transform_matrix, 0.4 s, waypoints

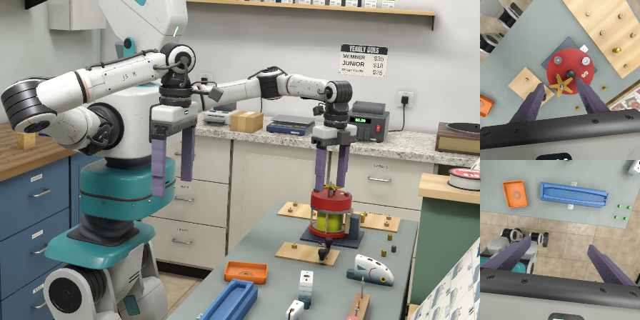R 320 -340 271, 0 0 -100, 0 -100 0, 128. L 548 214 163, 0 0 -100, 55 83 0, 71. Base. Camera 877 -1585 654, -31 92 -23, 94 33 5
right matrix: 1.000 -0.001 0.001 0.320 -0.001 -1.000 -0.003 -0.340 0.001 0.003 -1.000 0.271; gripper: 0.128
left matrix: -0.834 0.551 0.000 0.548 0.551 0.834 0.002 0.214 0.002 0.002 -1.000 0.163; gripper: 0.071
base: 0.000 0.000 0.000

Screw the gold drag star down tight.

left matrix: -0.949 -0.315 -0.002 0.552 -0.315 0.949 0.000 0.214 0.002 0.001 -1.000 0.164
